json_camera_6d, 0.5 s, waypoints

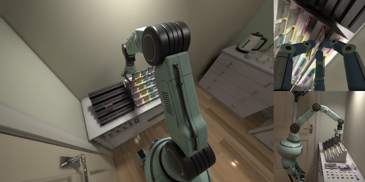R -45 -90 751, 1 65 76, -45 -67 59, 19, tips 0 -18 146, 15 9 147, -15 9 147. Base. Head -29 52. Camera 1525, 0 -62 -79
{"arm": {"position": [-0.045, -0.090, 0.751], "rotation": [-0.891, 0.353, -0.287, -0.454, -0.671, 0.586], "gripper": 0.019, "thumb": [0.000, -0.018, 0.146], "index": [0.015, 0.009, 0.147], "middle": [-0.015, 0.009, 0.147]}, "base": [0.000, 0.000, 0.000], "head": [-0.503, 0.904]}

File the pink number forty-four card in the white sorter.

{"arm": {"position": [-0.073, -0.089, 0.696], "rotation": [-0.887, 0.363, -0.286, -0.462, -0.678, 0.572], "gripper": 0.020, "thumb": [0.000, -0.019, 0.146], "index": [0.015, 0.009, 0.147], "middle": [-0.015, 0.009, 0.146]}, "base": [0.000, 0.000, 0.000], "head": [-0.502, 0.904]}
